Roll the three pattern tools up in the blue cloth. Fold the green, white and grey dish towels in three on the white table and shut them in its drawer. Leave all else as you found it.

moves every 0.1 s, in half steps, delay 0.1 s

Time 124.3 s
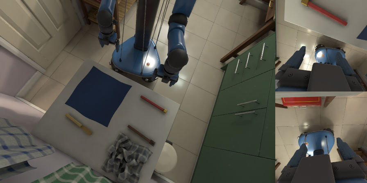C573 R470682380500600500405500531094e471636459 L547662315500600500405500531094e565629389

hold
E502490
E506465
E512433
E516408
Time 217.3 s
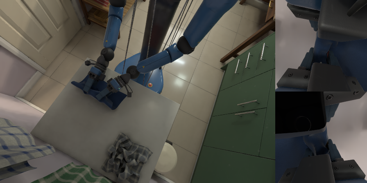C573 R444671300456525414489403478043e483634427 L461671291422522441511597521045e576636358

hold
hold
L500500500500500500492
L498498501
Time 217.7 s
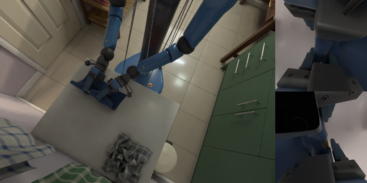C573 R444670300456524414489403479058e483634427 L461671291422522441512597521042e576636358

hold
hold
hold
hold
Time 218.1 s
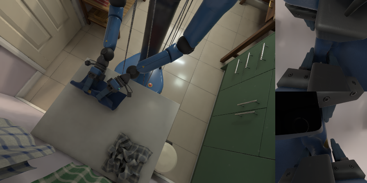C573 R444670300456524414488403479058e483634427 L461671291422522441511597521042e576636358

hold
hold
hold
hold
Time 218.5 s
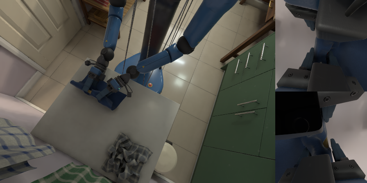C573 R444670300456524414488403479058e483634427 L461671291422522441511597521042e576636358

hold
R504498507
R509496518
R512492528
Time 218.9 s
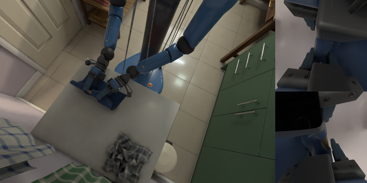C573 R445670301456524414488403479058e483633427 L461671291422522441511597521042e576636358

R514490533501500502500
R513486529504500500500
R509484522511500495500
R505488513518500491500
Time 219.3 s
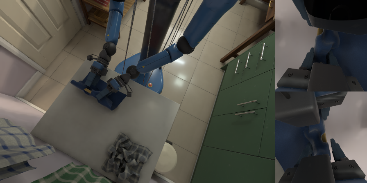C573 R448668308456527414488404476058e483631434 L461671291422522441512597521042e576636358

R500492504523500488500
R500492500527500486500
R500490496529500486500 L500500500500500500492
R500492496521500489500
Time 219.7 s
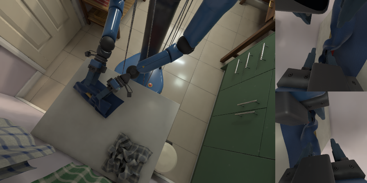C573 R448665309459546421479411459058e484631435 L461671291422522441511597521034e576636358

hold
L500500500500500500492
L501498502500500500492
L501498502500500500492
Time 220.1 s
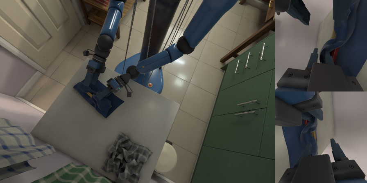C573 R448665308461553425476415453058e484632432 L461671291422522441512597521023e576636358

L502500499500500500492
L502500499500500500494
L500500500500500500496
L498498501500500500497
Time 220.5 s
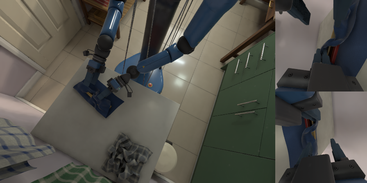C573 R448665309461553424476415453058e484632432 L461671291422522441512597521007e576636358

L498498501500500500497
hold
hold
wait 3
R493498504504500498500 L500496491505496497500
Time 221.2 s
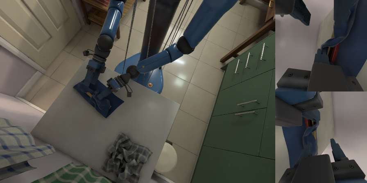C573 R448665309461553424476415453058e484632432 L461671291422522441512597521003e576636358

R488496506509500495495 L497494486512496492500
R481494507512500494500 L491494482519496488500
R478494509514500493495 L488494481522494487500
R476494510516500492495 L488496481523494484500
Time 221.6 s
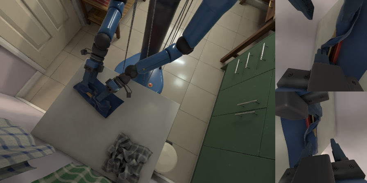C573 R445664310463558428474419448053e485633430 L460670288425531441515594530003e574636357

R474494511518500491500 L487496479527494482500
R472496512520500490495 L487498475529494481500
R470498511523500488500 L486502473529494481500
R469500509527500486495 L486508471529494481500
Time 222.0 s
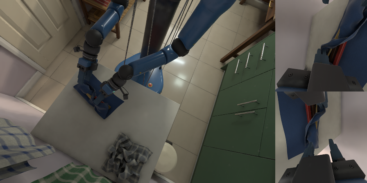C573 R440663312467570436469428438048e486634424 L457669283434551446525584548003e567635353

R468502507529500486500 L486516471528494479500
R466504508530500485497 L486520471528494479500
R467504505530500485500 L486520471528492479500
R470504504527500486500 L486520473523494479500
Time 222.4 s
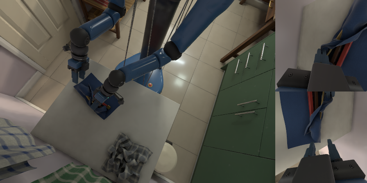C573 R432663314476585453462447424040e482636410 L454672277445571456534567566003e554632344

R471502501521500489500 L488518477518494482500
R474502497518500491500 L490518480514494484500
R477502494518500491500 L490518480512496485500
R480502492514502493500 L491516482512496487500
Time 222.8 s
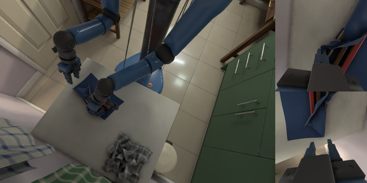C573 R426664314484593468458464417040e474635398 L451677272458584466539551577003e543627336

R484502495511502495500 L495514487509496491500
R490502498507500496500 L498508492505498493500
hold
L500498500
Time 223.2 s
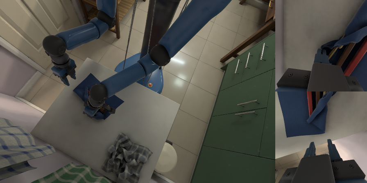C573 R422665313489597477456474414040e470634391 L449680268465589471541542581003e536622330

hold
hold
hold
R499500498
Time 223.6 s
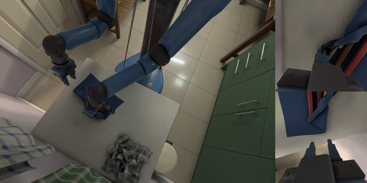C573 R422665313489597477456474414040e470634390 L450680268466589471541542581003e536622330

R499500498 L500500500
hold
R502500499
hold
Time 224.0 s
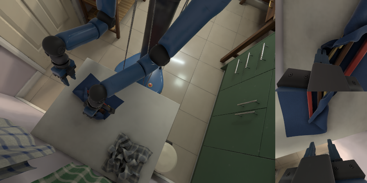C573 R422665313489597477456474414040e469634390 L449680268466589471541542581003e536622330

R500500500
R503502501500500500495
R518510504502498495500
R537518511502498486495
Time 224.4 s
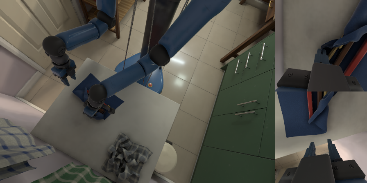C573 R422665313489597477456474414040e470634390 L449680268466589471541542581003e536622330

R558530518503496479500
R573540519503496474495
R564540517503496474500
R549538513505498479500
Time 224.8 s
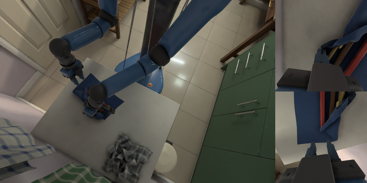C573 R434672316503598478455482412035e472635394 L449680268466589471541542581003e536622330

R529532508509498487500
R513528504510498493500
R507524501511500495495
R507524501511500495500
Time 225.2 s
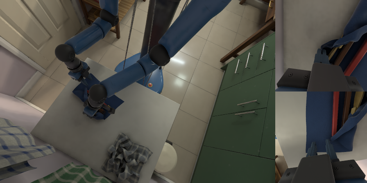C573 R442679318515598484455492411030e473635395 L449680268466589471541542581003e536622330

R505518502509500495495
R503514501505500497500
R500506500502500499495
hold
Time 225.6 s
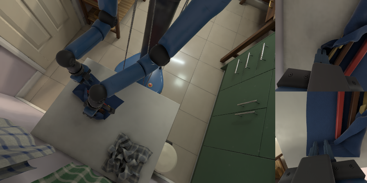C573 R443684318518598491455500411020e472635392 L449680268466589471541542581003e536622330

R500498500500500500495
hold
R500500500500500500497
hold
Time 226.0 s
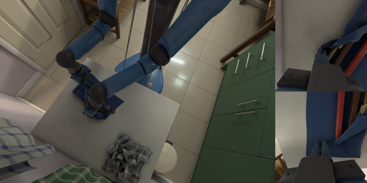C573 R443684318518598491455500411009e472634392 L449680268466589471541542581003e536622330

R500500500500500500497
hold
R502502499
R502504499
R502506499
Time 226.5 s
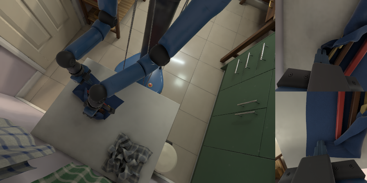C573 R443684318518598491455500411000e472634392 L449680268466589471541542581003e536622330

hold
hold
hold
hold
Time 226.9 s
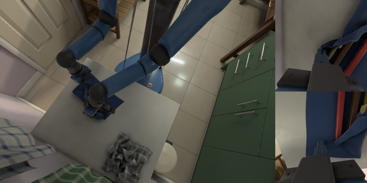C573 R443684318518598491455500411000e471634392 L449680268466589471541542581003e536622330

L500492500503502501500
L500480504507502501500
L502470508510502502500
L500462509512502501500
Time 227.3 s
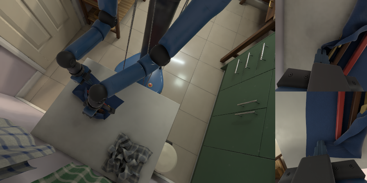C573 R443684318518598491455500411000e472634392 L450677269465590474541540582003e536622330

L497458508516504501500
L495462503518504500500
L492486488515502499500
L486510473510500497500
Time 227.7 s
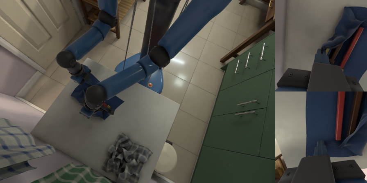C573 R443684318518598491455500411000e471634392 L449669270464592485543531585003e535620327

L486522471507500496500
L489526474503500496500
L492528479500498496500
L494528483498498496500
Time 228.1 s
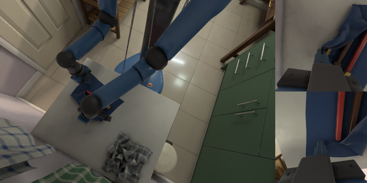C573 R443684318518598491455500411000e472634392 L446674264466594489544526586003e529614321

L495528485498500496500
L497528486498500496500
L498522487498498496500
L497516490
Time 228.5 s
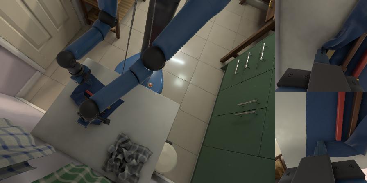C573 R443684318518598491455500411000e472634392 L445680261469594488544526586003e525609317

L498510496499500498500
hold
hold
hold
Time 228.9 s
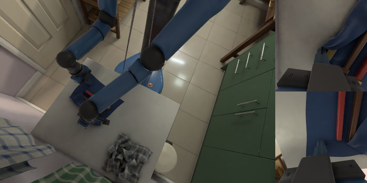C573 R443684318518598491455500411000e472634392 L445681260470595487544526586003e524607316

L499500498500500500513
hold
hold
L500500500
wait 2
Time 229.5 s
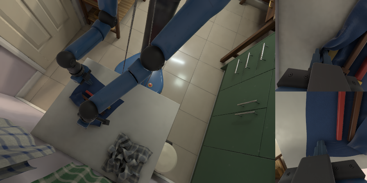C573 R443684318518598491455500411000e472634392 L445681260470594487544526586016e524607316

hold
hold
L501492502502500499500
L502482504
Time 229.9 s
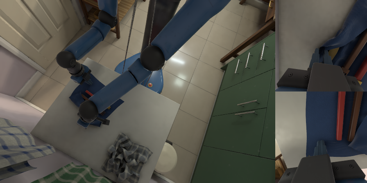C573 R443684318518598491455500411000e471634392 L445681260470594487544526586016e524607316

L504474507504502498500
L505468513505504497497
L513470529506508495500
L521480550506510495494
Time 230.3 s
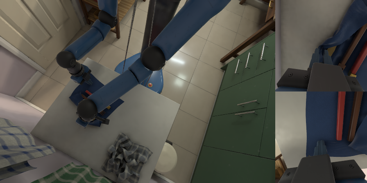C573 R443684318518598491455500411000e471634392 L446676262471595490546523586016e525609317

L527490567508510494500
L532500578508512494491
L535504583508514494500
L535506583508514494495
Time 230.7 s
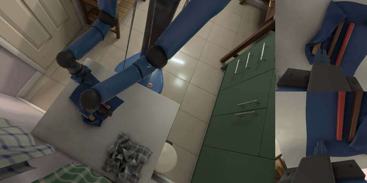C573 R443684318518598491455500411000e471634392 L451673274474597496552517584004e531617325

L533510575508512494500
L530516568508510494500
L523520549507506492500
L516524532507502492500
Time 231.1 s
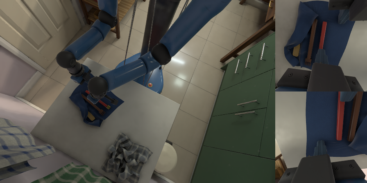C573 R443684318518598491455500411000e471634392 L459675293479598504561510578000e539624334

L510522520504500494500
L507516514503500496500
L504508507
hold
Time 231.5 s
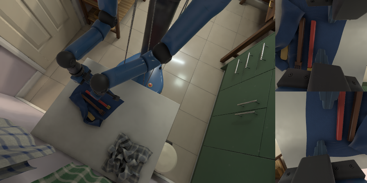C573 R443684318518598491455500411000e471634392 L462679299484598508562504578000e540626336

hold
L499504498
L498510496499500498500
L497516495499502498500
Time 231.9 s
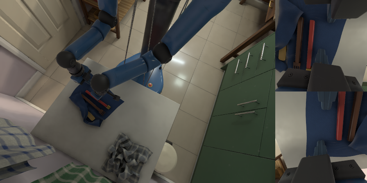C573 R443684318518598491455500411000e471634392 L462680299484598508562504578000e540626336

L497520495
L493516490500502500500
L488508486
L487502482
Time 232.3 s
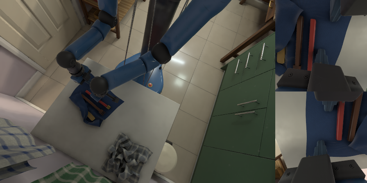C573 R443684318518598491455500411000e472634392 L461684297485599508564504577000e538625335

L486500480
L486500480
L487500482
L484500481
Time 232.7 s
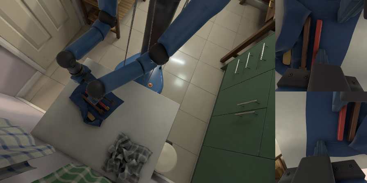C573 R443684318518598491455500411000e472634392 L458684294485599508564504577000e535622332

L484500481
L486500480
L487500482
L488500486
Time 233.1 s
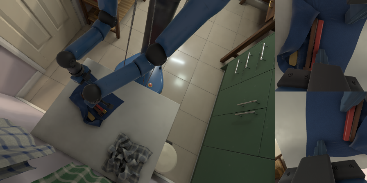C573 R443684318518598491455500411000e472634392 L455684290485599508564504577000e531618328

L491500491
L495500494
hold
hold
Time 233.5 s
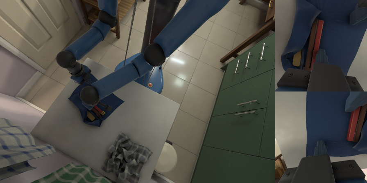C573 R443684318518598491455500411000e472634392 L453684288485599508564504577000e528616326

hold
L500494500
L501486502
L504480503
L504476500500502500510
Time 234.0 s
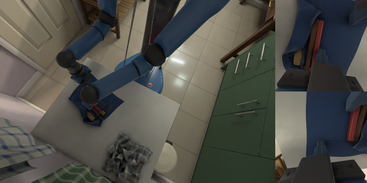C573 R443684318518598491455500411000e472634392 L453682288485598508564504577000e529616327

L503476487497502499509
L498480474492504497522
L496484462487506497500
L494490454486508498527
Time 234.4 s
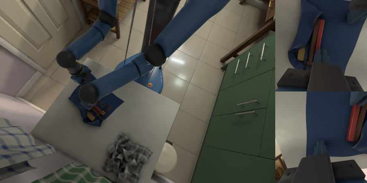C573 R443684318518598491455500411000e471634392 L454677285485599505565506576008e529616326

L494492449485508496500
L494492452485508496529
L495492462487506497500
L497494472491504500500
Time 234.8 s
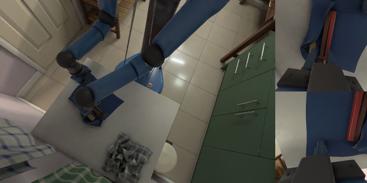C573 R443684318518598491455500411000e472634392 L453676276487599496569512571035e525612323

L499498485496502500500
hold
hold
hold
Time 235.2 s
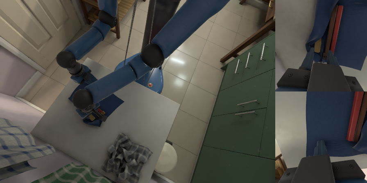C573 R443684318518598491455500411000e472634392 L452674271488599491571515569042e525611322

hold
L500502509504498500500
L500506518508496498503
L503510528513494498500
L505514536514490497504
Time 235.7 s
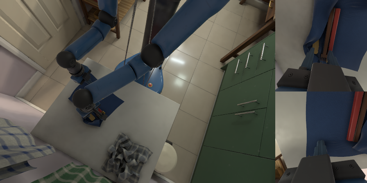C573 R443684318518598491455500411000e472634392 L452675274489599495570512571042e524611322

L505516536514490497500
L503518528513494498500
L501520515508498498500
L501520506
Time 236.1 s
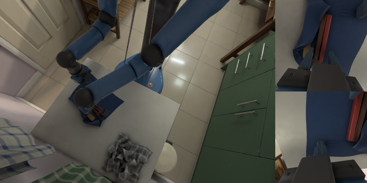C573 R443684318518598491455500411000e471634392 L453679281490599504566503575046e525612323

L498518501
L500518500
L500514500
L500512500
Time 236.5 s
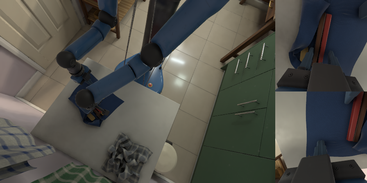C573 R443684318518598491455500411000e472634392 L453683281491599505566503575046e524611323

hold
L500502500
L500502500
hold
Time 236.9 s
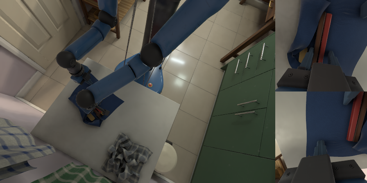C573 R443684318518598491455500411000e472634392 L453684282491599504566503575046e524611323

hold
L501500502500498500500
L504500507
L504500512
L505500515
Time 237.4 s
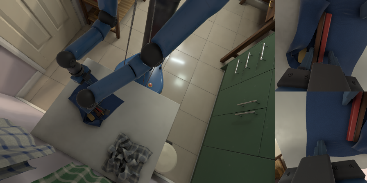C573 R443684318518598491455500411000e472634392 L454684282491599504565503576046e524612323

L506500517502498499500
L506500517
L505500515500498500500
L506500517
